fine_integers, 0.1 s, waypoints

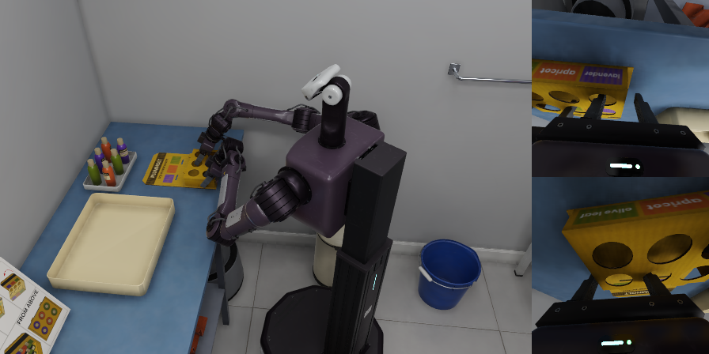R 715 -33 835, 42 28 -86, -55 83 0, 77. L 586 54 837, 47 32 -83, -57 82 0, 50. Base. Camera -544 962 2109, 50 -56 -66, -75 -66 -1
71528,-3298,83480,-7573,25092,2109,7684,58600,5446,83707,-7678,24399,2319,5010,0,0,0

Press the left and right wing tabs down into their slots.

71537,-3330,83265,-7550,24966,2150,6748,56598,5084,87107,-7590,24404,2367,1010,21,24,1
